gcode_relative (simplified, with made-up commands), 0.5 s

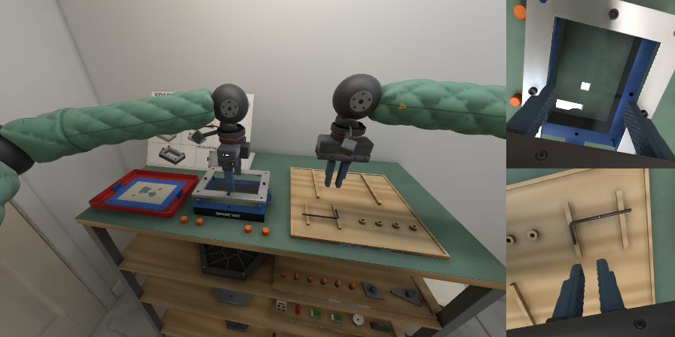R 514 -271 103, -1 0 -100, 28 96 0, 16. L 592 -15 80, 0 0 -100, 96 -28 0, 79. Base. Camera 150 -14 380, 85 -11 -51, -13 -99 0

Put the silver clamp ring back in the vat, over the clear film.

T2 G91 G1 X-2.3 Y2.6 Z-10.2 A0.0 B0.0 C0.0 S109.6
